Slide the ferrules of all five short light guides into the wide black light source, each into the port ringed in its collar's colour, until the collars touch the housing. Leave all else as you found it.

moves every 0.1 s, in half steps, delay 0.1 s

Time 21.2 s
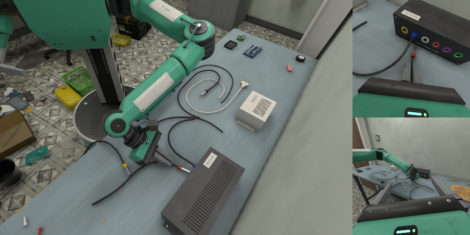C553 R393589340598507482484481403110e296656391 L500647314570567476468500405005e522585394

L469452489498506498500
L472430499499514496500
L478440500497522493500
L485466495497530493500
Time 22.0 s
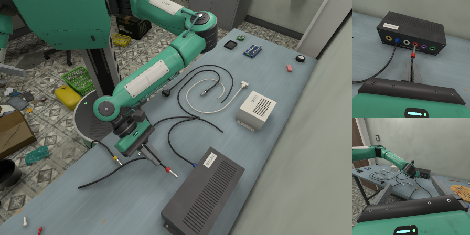C553 R393589340598507482484481403110e296656391 L492637309565561454442500418005e523579395

L514520490500502500500
L511506492
L507498497
hold
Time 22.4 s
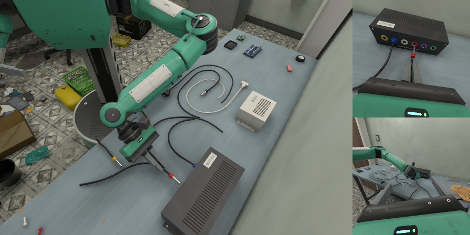C553 R393589340598507482484481403110e296656392 L495641307564561453441500419005e523580395

hold
hold
hold
L500496502
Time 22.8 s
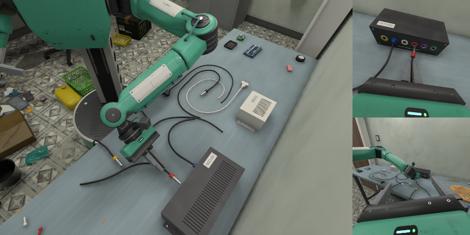C553 R393589340598507482484481403110e296656391 L495641307564561453441500419005e523580395

hold
hold
hold
hold
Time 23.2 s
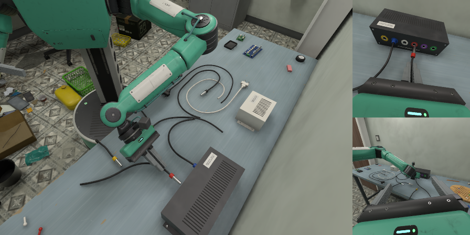C553 R393589340598507482484481403110e296656391 L495641307564561453441500419005e523580395

hold
hold
hold
hold
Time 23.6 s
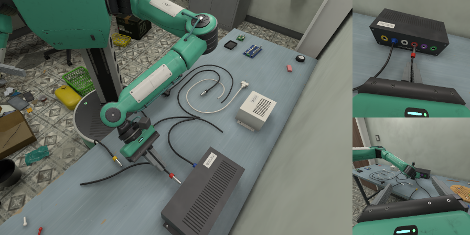C553 R393589340598507482484481403110e296656392 L495641307564561453441500419005e523580395

hold
hold
hold
hold
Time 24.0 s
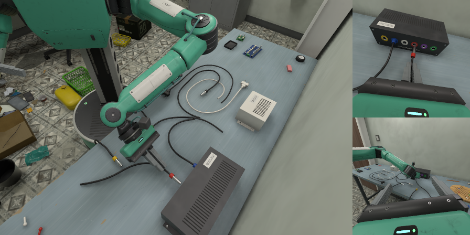C553 R393589340598507482484481403110e296656392 L495641307564561453441500419005e523580395

hold
hold
hold
hold
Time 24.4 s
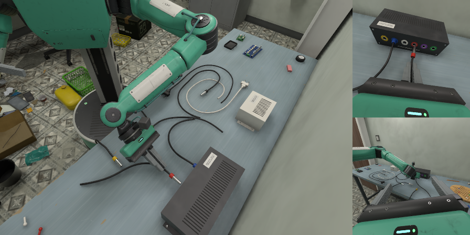C553 R393589340598507482484481403110e296656392 L495641307564561453441500419005e523580395

hold
hold
hold
hold
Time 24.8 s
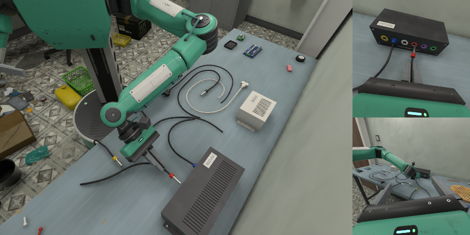C553 R393589340598507482484481403110e296656392 L495641307564561453441500419005e523580395

hold
hold
hold
hold
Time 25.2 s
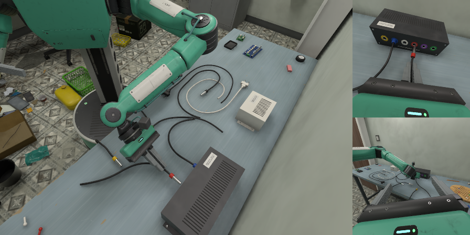C553 R393589340598507482484481403110e296656392 L495641307564561453441500419005e523580395

L504496501
L510494502
L510494500498498500500
L506496499
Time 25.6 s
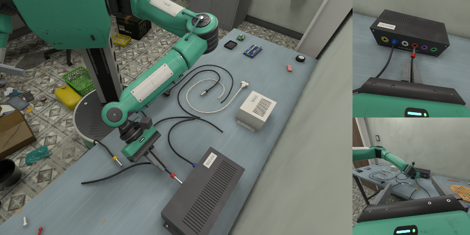C553 R393589340598507482484481403110e296656392 L496640307564561453441500419005e524580396

L504498499
L505498497
L507500495500498498500
L508500491498496498500
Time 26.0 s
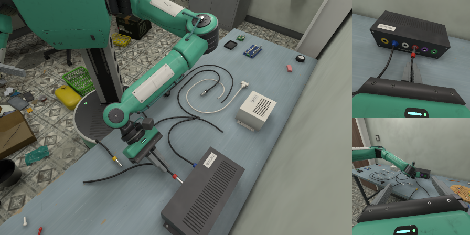C553 R393589340598507482484481403110e296656392 L498640306565560453442499419005e524580396

L512500486498494498500
L517498483498494498500
L519498483
L521498485
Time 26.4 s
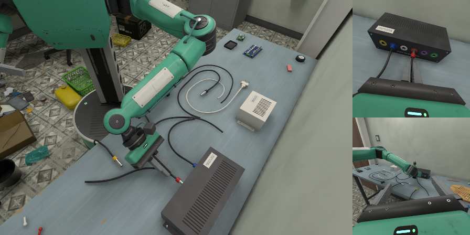C553 R393589340598507482484481403110e296656392 L500640302568559456445500416005e522581394

L520498489
L518498491
L511500496
L506498499
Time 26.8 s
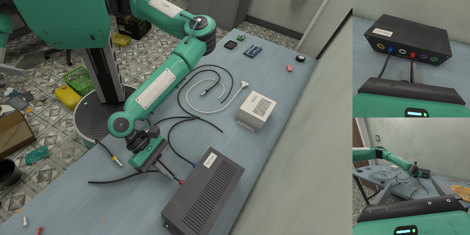C553 R393589340598507482484481403110e296656392 L503640300567559456445500416005e522581394

hold
hold
hold
L504498499500498500517
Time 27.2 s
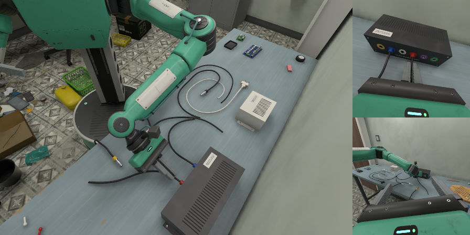C553 R393589340598507482484481403110e296656391 L503640300567559456445500416005e522581394

hold
hold
hold
L492490509
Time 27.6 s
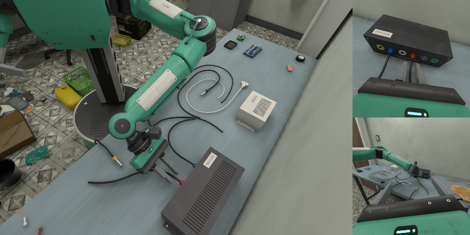C553 R393589340598507482484481403110e296656391 L504641300568559456446500416022e522581394

L483476515
L462468524500502500500
L434470532500506500500e487482490
L415480539500508502500
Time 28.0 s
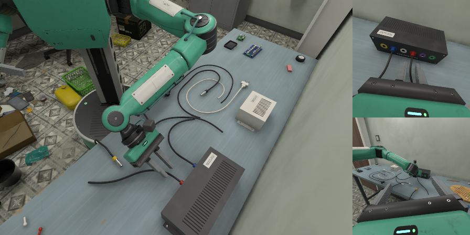C553 R393589340598507482484481403110e296656392 L498636304567559455445500417022e522580394

L404492541502510502500
L400498540504512503500
L398500540504512503500
L400502542502510502500e459498469
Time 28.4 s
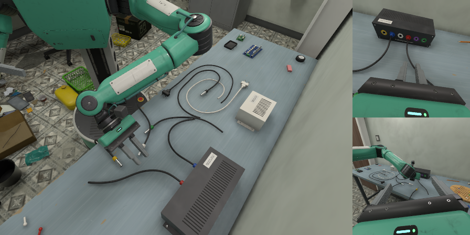C553 R393589340598507482484481403110e296656391 L477635312562561451438500421022e518578391

L400502542502510502500
L402506539504510503500
L409518536504510503500e443492464
L430528531e448492469
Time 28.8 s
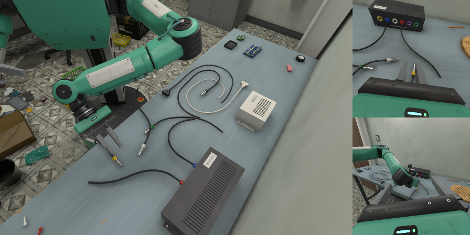C553 R393589340598507482484481403110e296656391 L456636320557563447432500426022e510578385

L456530521e467502480
L480528511500502500500
hold
hold
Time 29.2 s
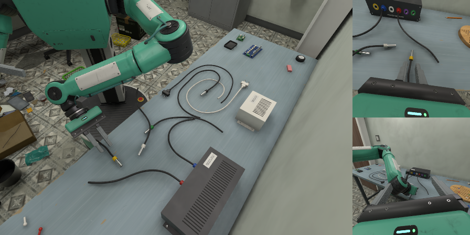C553 R393589340598507482484481403110e296656391 L448642323556563446431500428022e502578380

hold
hold
L509504493500500502500
L518508487
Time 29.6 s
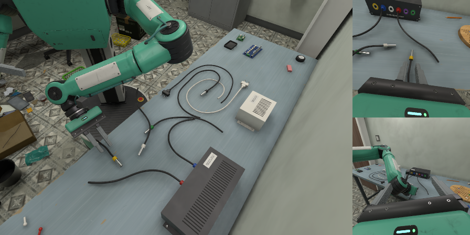C553 R393589340598507482484481403110e296656391 L448642323556563446431500428022e502578380

L523512485
L520516487
L516518490
L509516493
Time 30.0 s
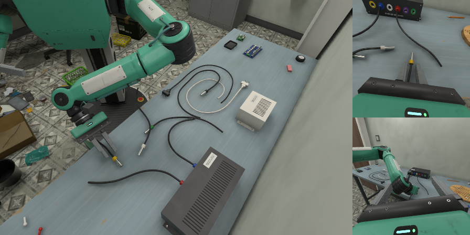C553 R393589340598507482484481403110e296656391 L453645320556563446431500428022e504580381

hold
hold
hold
L502498502502500500478
hold
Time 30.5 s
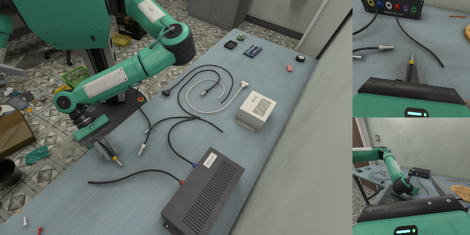C553 R393589340598507482484481403110e296656391 L453647319556563446431500428022e504581381

hold
hold
hold
hold
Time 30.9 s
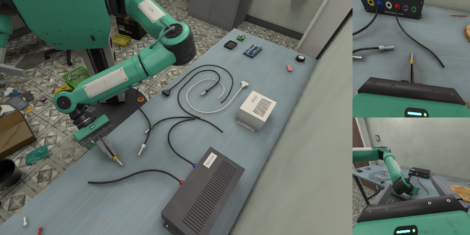C553 R393589340598507482484481403110e296656391 L453647319556564447431500428005e504581381

L500488502
L500470502498500500500
L508448503498498500500
L524432504498496500500
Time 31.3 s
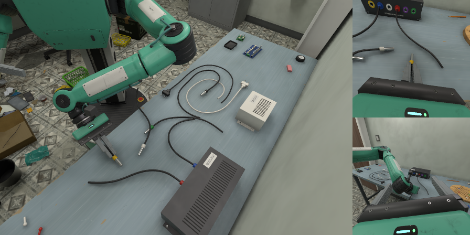C553 R393589340598507482484481403110e296656391 L453645319556563446431500428005e505580381

L551442508498496498500
L584468510497494495500e553478537
L601492513496494497500e561486547
L605498513496494497500
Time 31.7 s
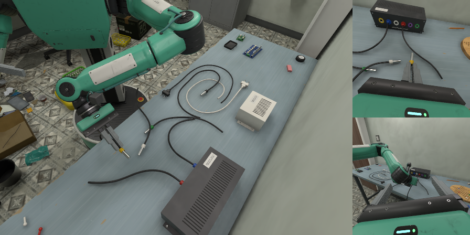C553 R393589340598507482484481403110e296656391 L464634321558562447433500426005e513574387

L605500513498496498500
L606496511499494496500
L605498513497494495500e555498558
L605498513497494495500e555500562
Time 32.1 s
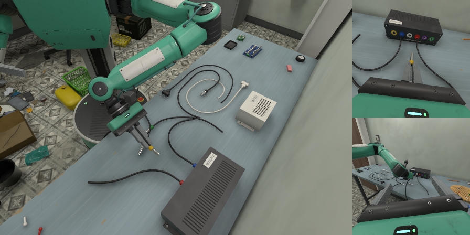C553 R393589340598507482484481403110e296656391 L486634323561560449436500423005e527573399

L601500513496496497500e549504561
L597508512498496498500e542510555
L576516504498496498500e526510537
L545526497e508512511
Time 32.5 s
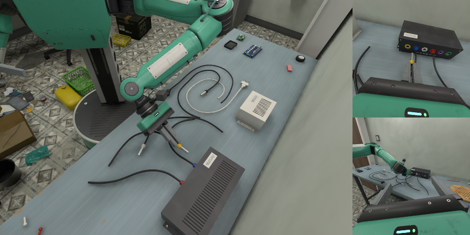C553 R393589340598507482484481403110e296656391 L508635325564558450438500421005e538574413

L522524491
L514510490
L509500493
hold
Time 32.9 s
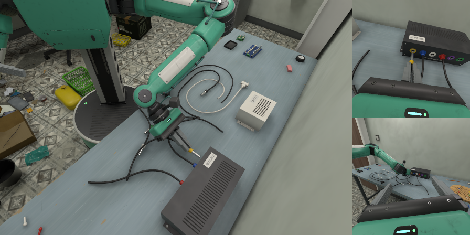C553 R393589340598507482484481403110e296656391 L515640323565557450439500420005e539576415

hold
hold
L498498502
hold
L496498501
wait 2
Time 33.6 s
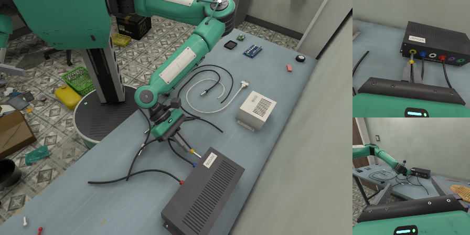C553 R393589340598507482484481403110e296656391 L516640323565557450439500421005e539576415

hold
L502496500
L504496499
L507496497
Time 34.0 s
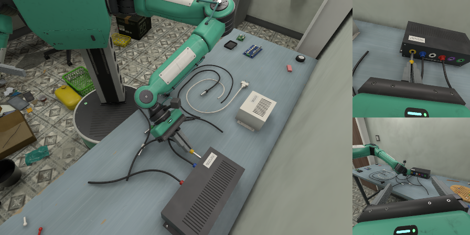C553 R393589340598507482484481403110e296656391 L516640323565557450439500421005e539576415

L507498495
L509498493498500498500
L511498492
L516498488499502496500
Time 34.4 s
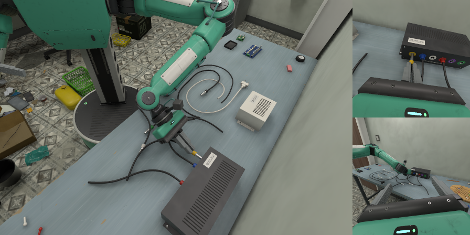C553 R393589340598507482484481403110e296656391 L518640321566556450439500421005e539576415

L520498487499502496500
L520498487498500498500
L523498485
L518498487
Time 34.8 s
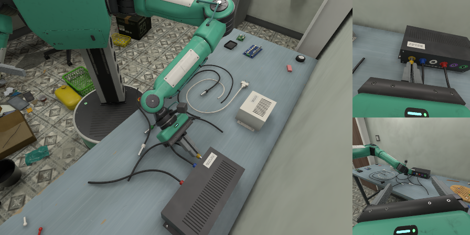C553 R393589340598507482484481403110e296656391 L521640319566555449439500421005e539576415

L516500488
hold
hold
L504498499
L504498499498500500517
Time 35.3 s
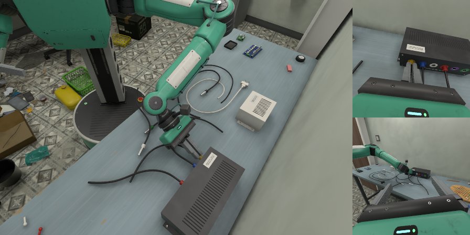C553 R393589340598507482484481403110e296656391 L523640317566555449439500421005e539577415

hold
hold
hold
L495494505
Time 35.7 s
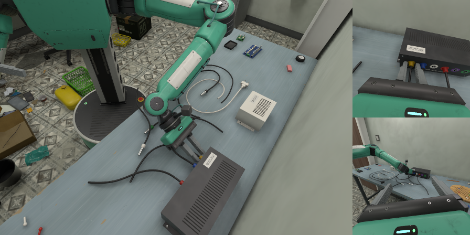C553 R393589340598507482484481403110e296656391 L524640316566555449439500421022e539577415

L486484512500502500500
L475474518500504500500
L458472523502516502500e504482511
L445478527504528503500
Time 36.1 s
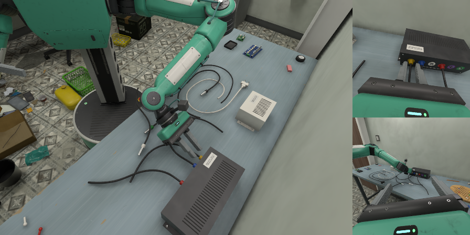C553 R393589340598507482484481403110e296656391 L520637319565555447437500423022e540576416

L443486527505534505500
L445496523505534505500
L448500520505536505500
L448500520506536503500
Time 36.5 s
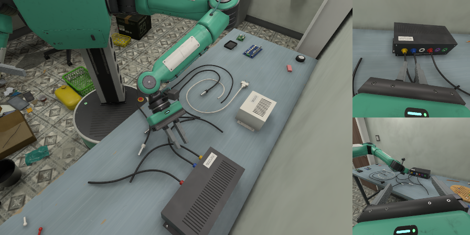C553 R393589340598507482484481403110e296656391 L508635324548559435420500440022e543573422

L448500522506536503500
L445500523506536503500e510494524
L447500524508536503500e510492524
L445500523508538503500e510496524
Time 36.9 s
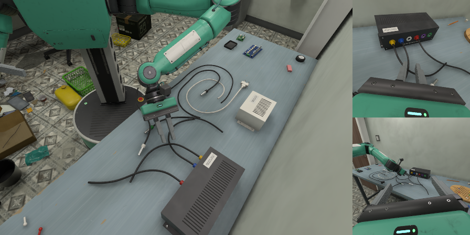C553 R393589340598507482484481403110e296656391 L497635329529563428407500464022e546573429

L445500525506538503500e510498524
L447502528506536503503
L445508527508534501500
L445516525506530501500
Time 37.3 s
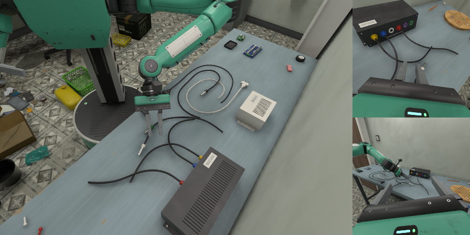C553 R393589340598507482484481403110e296655392 L486636334507567426401500490025e548573434

L456524521504522501500
L471526517
L484516510
L493504503500502500500
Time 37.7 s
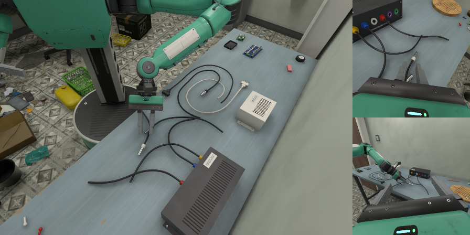C553 R393589340598507482484481403110e296655392 L478641338498569428400500503025e548574434

hold
hold
L501502492502498500500e492488485
L503506480504498499500e490488476
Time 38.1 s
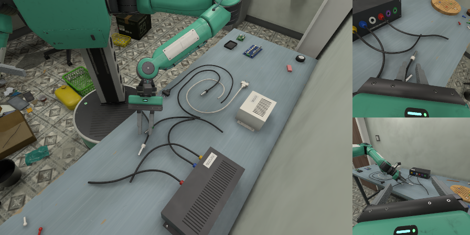C553 R393589340598507482484481403110e296655392 L478641338497569428400500503025e548575433

L502510476e486496471
L501516480502500500500
L500518488502500500500
L495514493
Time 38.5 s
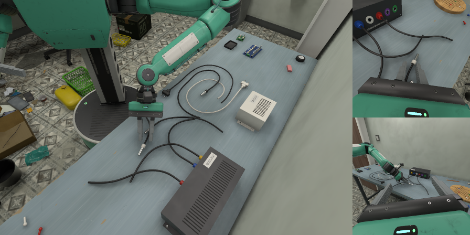C553 R393589340598507482484481403110e296655392 L479645333498571429400500503025e546573429

L496506497
hold
L500498502
L500498502500500500475
hold
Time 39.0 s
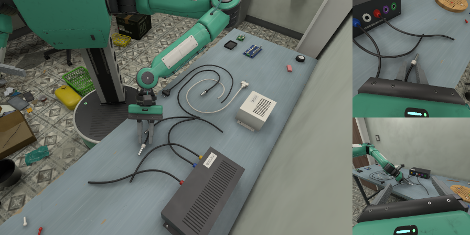C553 R393589340598507482484481403110e296655392 L478646332498571430400500503025e546574427

hold
hold
hold
L498498502
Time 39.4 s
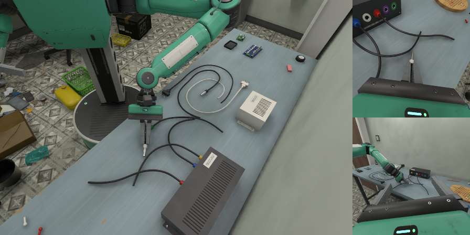C553 R393589340598507482484481403110e296655392 L478646332498571430400500503005e546574427

L498488502498496500500
L500470502498492500500
L505452497496486499500
L510442491496478499500e492478489
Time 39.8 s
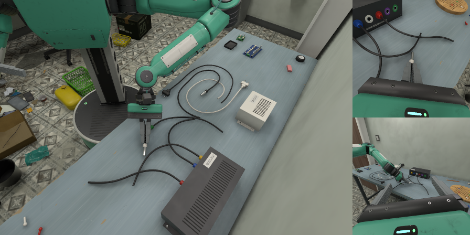C553 R393589340598507482484481403110e296655392 L478644332500571429400500500005e546574427

L517452485494470499500e487480478
L524470478492466499500e483490469
L531488475492464499500
L533494473494464497500
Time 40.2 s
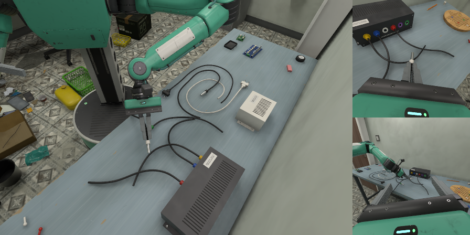C553 R393589340598507482484481403110e296656391 L482635329515568428402500480005e544570424

L531496473494464497500
L531498473494466497500
L533498473494466497500e474500459
L532498475495464495500e469498454
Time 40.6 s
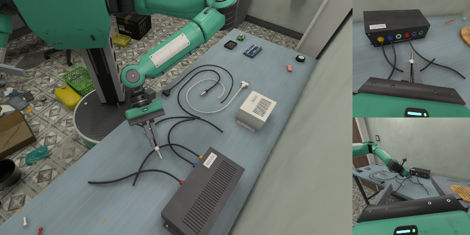C553 R393589340598507482484481403110e296656391 L489634322534564431411500455005e539571416

L531496475495464495500e471500457
L530498477495464495500e469504456
L532502477495466495500
L532510477495466495500
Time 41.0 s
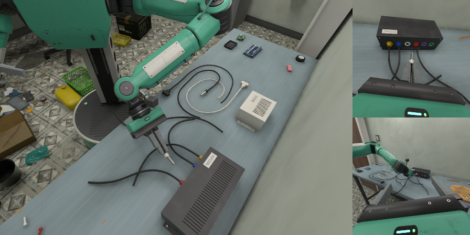C553 R393589340598507482484481403110e296655391 L496634317553561441425500433005e533571408

L530518479496474497500
L523526482498488498500
L518524489
L513510492
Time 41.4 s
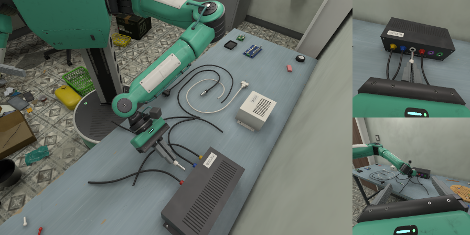C553 R393589340598507482484481403110e296655392 L503638311564558450439500421005e529574401

L509500495500500500500
hold
L500498500
hold
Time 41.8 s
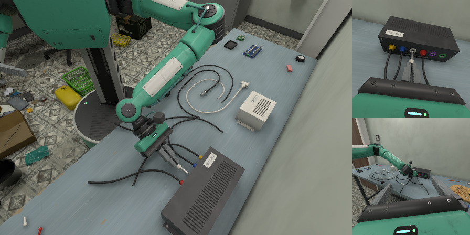C553 R393589340598507482484481403110e296655392 L505640310565558450439500421005e529575401

hold
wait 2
L502496502
hold
hold
